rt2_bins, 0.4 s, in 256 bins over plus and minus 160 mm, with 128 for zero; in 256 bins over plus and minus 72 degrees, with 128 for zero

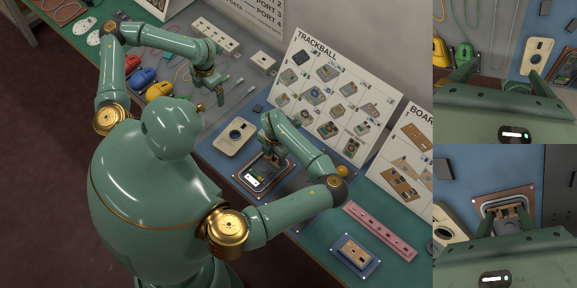R 460 -46 33, 0 0 -100, 2 -100 0, 51. L 434 237 154, 0 -1 -100, 0 -100 1, 110. Base. Camera -178 -669 1551, 30 45 -84, 74 -67 -9

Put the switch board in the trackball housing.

0 128 128 126 128 128 128 161 128 128 128 128 128 128 0 128 128 128
